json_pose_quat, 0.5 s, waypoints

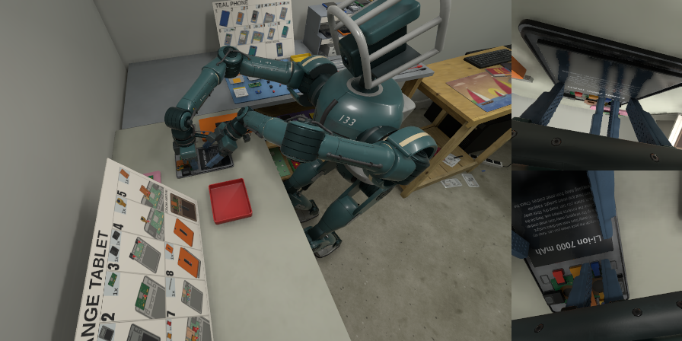R 557 -153 867, -1 0 -100, 17 99 0, 15. L 498 -171 873, 75 -12 -65, 16 99 0, 86. Base. Camera 571 426 1516, -25 -56 -79, -91 42 -1
{"right": {"position": [0.557, -0.153, 0.867], "rotation": [0.004, -0.083, -0.997, 0.002], "gripper": 0.015}, "left": {"position": [0.498, -0.171, 0.873], "rotation": [0.414, 0.072, 0.907, -0.033], "gripper": 0.086}, "base": [0.000, 0.000, 0.000]}

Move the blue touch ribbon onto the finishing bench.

{"right": {"position": [0.558, -0.153, 0.866], "rotation": [0.004, -0.083, -0.997, 0.001], "gripper": 0.000}, "left": {"position": [0.497, -0.170, 0.863], "rotation": [0.404, 0.074, 0.911, -0.029]}}
